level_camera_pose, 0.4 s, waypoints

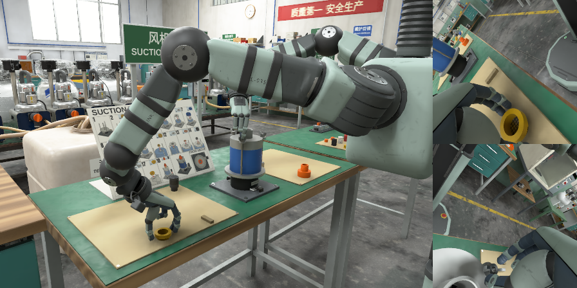R 84 224 950, -1 100 0, 4 0 -100, 9, tips 13 24 105, 13 55 105, 5 36 62, -8 34 56. L -122 400 681, 0 100 0, -75 0 -66, 49, tips 13 -9 104, 20 -70 105, 5 -70 105, -8 -34 55. Base. Camera 416, 0 26 97, 100 -1 0
R521556487499600500504500400009t500500500i500500500m500500500r500500500 L469600420500600500425500434049t500500500i500500500m500500500r500500500 B500500500

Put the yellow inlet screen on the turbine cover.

R521558487499600500504500400009t500501500i500499500 Lm500501500
